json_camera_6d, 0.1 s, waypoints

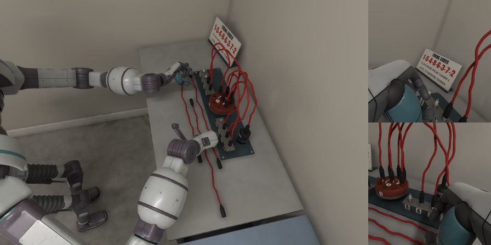R 88 80 1041, -5 13 99, 96 -26 8, 10, tips 24 37 133, 26 79 135, 9 54 93. L 40 -243 1227, 81 26 52, -6 93 -37, 9, tips 24 -37 133, 26 -79 135, 9 -54 93. Base. Camera 1835, 0 -53 -85
{"right": {"position": [0.088, 0.080, 1.041], "rotation": [-0.267, -0.957, 0.110, 0.962, -0.259, 0.082], "gripper": 0.010, "thumb": [0.024, 0.037, 0.133], "index": [0.026, 0.079, 0.135], "middle": [0.009, 0.054, 0.093]}, "left": {"position": [0.040, -0.243, 1.227], "rotation": [0.582, -0.264, -0.769, -0.062, 0.929, -0.366], "gripper": 0.009, "thumb": [0.024, -0.037, 0.133], "index": [0.026, -0.079, 0.135], "middle": [0.009, -0.054, 0.093]}, "base": [0.000, 0.000, 0.000]}

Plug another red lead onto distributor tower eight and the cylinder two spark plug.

{"right": {"position": [0.084, 0.090, 1.044], "rotation": [-0.304, -0.910, 0.283, 0.952, -0.287, 0.101], "gripper": 0.010, "thumb": [0.024, 0.037, 0.133], "index": [0.026, 0.080, 0.135], "middle": [0.009, 0.055, 0.093]}, "left": {"position": [0.024, -0.258, 1.237], "rotation": [0.615, -0.019, -0.789, -0.300, 0.919, -0.255], "gripper": 0.009, "thumb": [0.024, -0.037, 0.133], "index": [0.026, -0.080, 0.135], "middle": [0.009, -0.054, 0.093]}, "base": [0.000, 0.000, 0.000]}
